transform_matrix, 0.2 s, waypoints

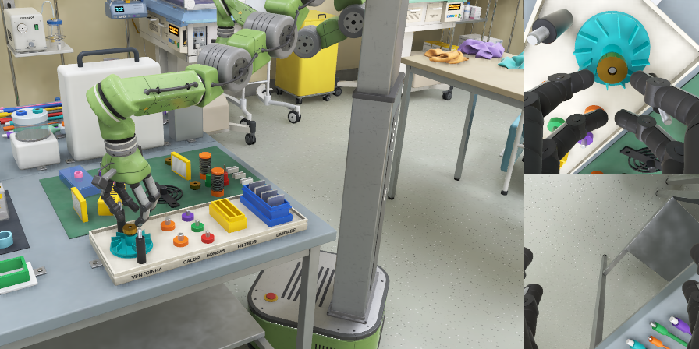R 443 -194 117, 0 0 -100, 1 100 0, 126, tips 18 -74 147, 18 74 147, -18 74 147, -18 -74 147. L 267 731 88, -2 -13 -99, 100 -10 -1, 29, tips 18 22 147, 18 -22 147, -18 -10 143, -18 11 143. Base. Camera -283 1585 650, 28 -86 -43, -95 -32 3
right matrix: -1.000 0.008 -0.004 0.443 0.008 1.000 0.000 -0.194 0.004 0.000 -1.000 0.117; gripper: 0.126; thumb: 0.018 -0.074 0.147; index: 0.018 0.074 0.147; middle: -0.018 0.074 0.147; ring: -0.018 -0.074 0.147
left matrix: 0.097 0.995 -0.018 0.267 0.986 -0.099 -0.131 0.731 -0.132 -0.005 -0.991 0.088; gripper: 0.029; thumb: 0.018 0.022 0.147; index: 0.018 -0.022 0.147; middle: -0.018 -0.010 0.143; ring: -0.018 0.011 0.143
base: 0.000 0.000 0.000

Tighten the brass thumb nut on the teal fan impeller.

right matrix: -1.000 0.000 0.000 0.443 0.000 1.000 0.000 -0.194 0.000 0.000 -1.000 0.117
left matrix: -0.392 0.918 0.055 0.275 0.910 0.396 -0.122 0.731 -0.134 0.002 -0.991 0.088; gripper: 0.028; thumb: 0.018 0.021 0.147; index: 0.018 -0.021 0.147; middle: -0.018 -0.020 0.146; ring: -0.018 0.021 0.146
base: 0.000 -0.001 0.000
